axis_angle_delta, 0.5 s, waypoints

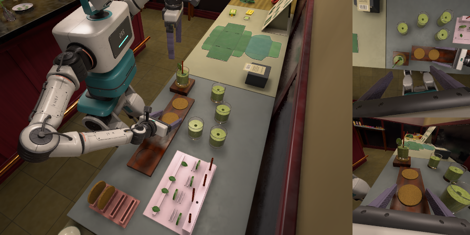R 379 -146 40, 27 82 -50, 95 -31 0, 98. L 371 39 299, 0 0 -100, 0 -100 0, 128. Camera 563 -727 760, -16 62 -77, 97 22 -3

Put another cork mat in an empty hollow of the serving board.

right position: -1.1 -5.2 3.2; rotation: -0.41 0.73 -0.54 14.6; gripper: 10.7
left position: 0.0 0.0 0.0
